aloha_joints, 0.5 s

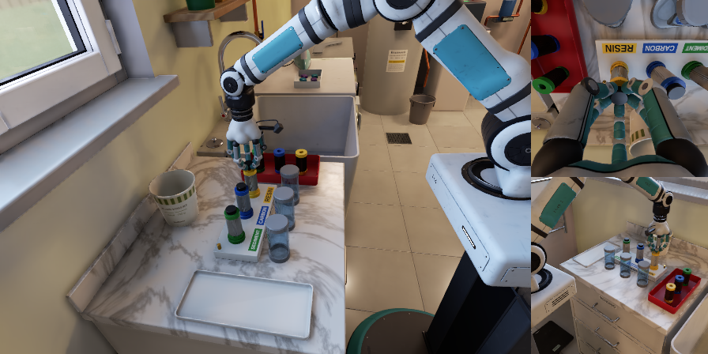R joints 19 38 84 0 57 -48, 641 -195 153, 0 0 -100, 87 50 0, 23, tips 0 -18 147, 17 -6 146, 11 16 147, -12 16 147, -19 -6 147. Torso joints 846. Base. Camera 479 557 650, 12 -80 -59, -99 -9 -8
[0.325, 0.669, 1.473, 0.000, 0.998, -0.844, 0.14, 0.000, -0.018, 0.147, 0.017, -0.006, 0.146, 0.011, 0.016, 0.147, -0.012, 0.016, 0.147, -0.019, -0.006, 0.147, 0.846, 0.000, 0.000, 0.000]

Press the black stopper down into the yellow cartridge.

[0.326, 0.690, 1.478, 0.000, 0.972, -0.845, 0.04, 0.000, -0.002, 0.137, -0.005, 0.001, 0.132, -0.003, -0.004, 0.132, 0.003, -0.004, 0.132, 0.003, 0.002, 0.132, 0.846, 0.000, 0.000, 0.000]
